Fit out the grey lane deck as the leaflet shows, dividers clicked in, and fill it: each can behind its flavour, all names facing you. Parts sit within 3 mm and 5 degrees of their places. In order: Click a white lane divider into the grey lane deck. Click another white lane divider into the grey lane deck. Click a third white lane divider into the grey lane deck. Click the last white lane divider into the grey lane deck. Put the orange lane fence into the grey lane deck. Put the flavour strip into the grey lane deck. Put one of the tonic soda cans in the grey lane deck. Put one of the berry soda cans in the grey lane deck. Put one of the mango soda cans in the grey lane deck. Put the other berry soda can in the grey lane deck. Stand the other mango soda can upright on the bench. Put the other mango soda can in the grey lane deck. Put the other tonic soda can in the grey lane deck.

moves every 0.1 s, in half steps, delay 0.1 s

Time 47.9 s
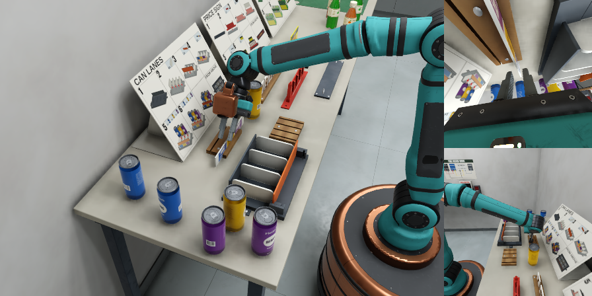C542 R500706484475575439592499462021

R503534497
hold
hold
R502498499
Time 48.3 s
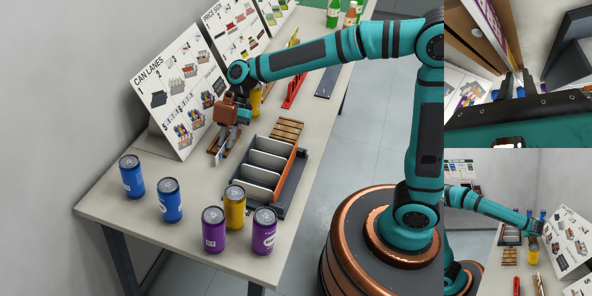C542 R500712483475576439592500462021

hold
hold
R502496499500500500480
hold
hold
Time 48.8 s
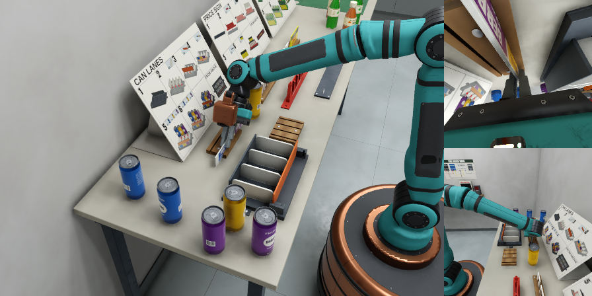C542 R500712484475576440592500462004

hold
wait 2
R503470497
R508440492
R526412474501500502500
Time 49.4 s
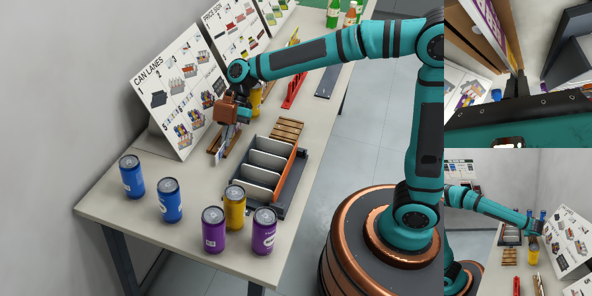C542 R500710483475576439592500462003

R546408455
R565416434
R578432422
R585448414
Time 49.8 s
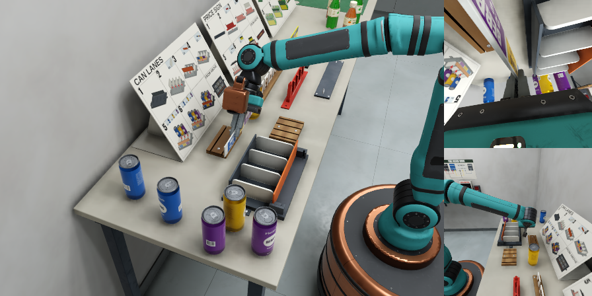C542 R509694474474576440592501461003

R589458413
R589466413
R590474410
R592484409
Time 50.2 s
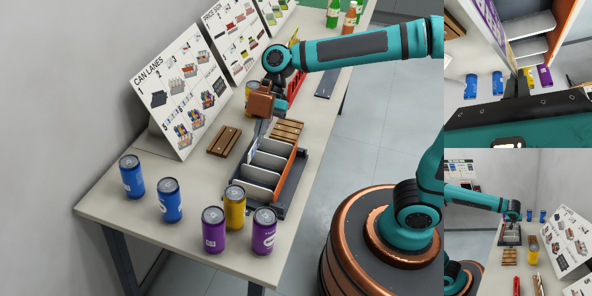C542 R526687458474576440592501461003

R590496410
R583522419
R571548431
R548566454
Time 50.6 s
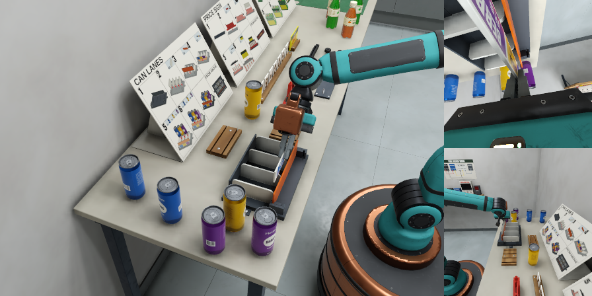C542 R542688442474576440592501461003

R525570477
R510556494
R504538500
R503518501
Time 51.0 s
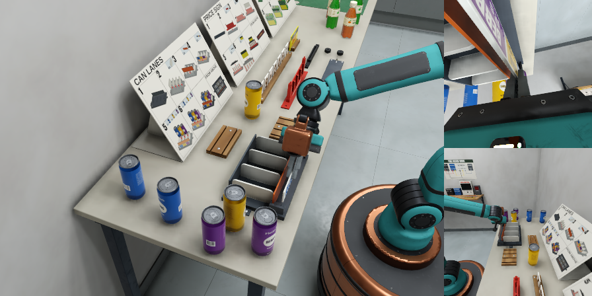C542 R546700437475575439592500462003

hold
hold
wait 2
R503500501
R503502501
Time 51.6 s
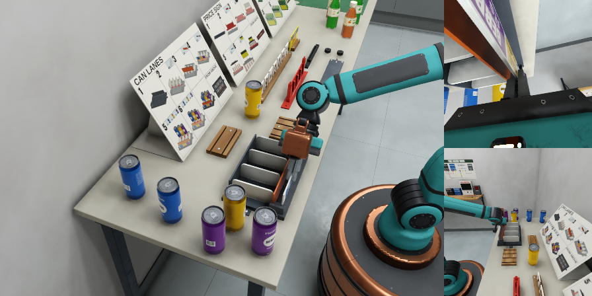C542 R546702437475576440592500461003

R503506501
R502508499
R502510499
R502510499
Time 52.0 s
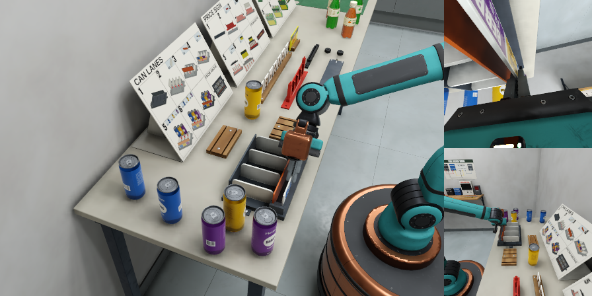C542 R546703437475576440592500461003

R503512501
R503510501
R503510501
R502510499
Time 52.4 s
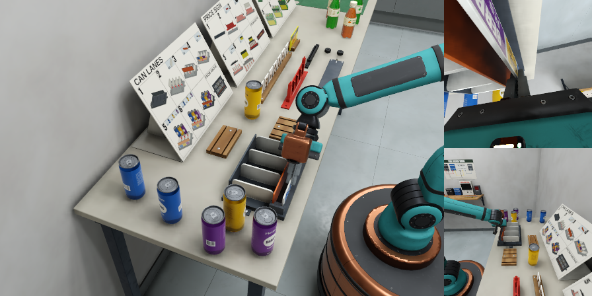C542 R547706437474576440592500461003

R502510499
R502510499
R503510501
R503510501
